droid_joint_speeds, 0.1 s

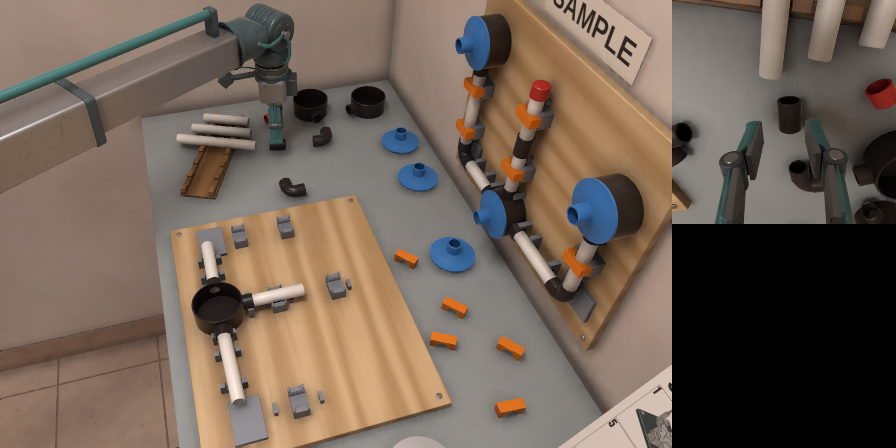R joints -34 87 252 256 0 -87 48, 853 537 908, 0 -1 -100, 25 97 -1, 38. Torso joints 696. Base. Camera 682 -455 1662, 20 66 -72, 96 -28 1

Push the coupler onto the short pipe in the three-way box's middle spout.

[0.00, 0.00, 0.000, 0.000, 0.00, 0.00, 0.00, 0.60, 0.000, 0.000, 0.000, 0.00]
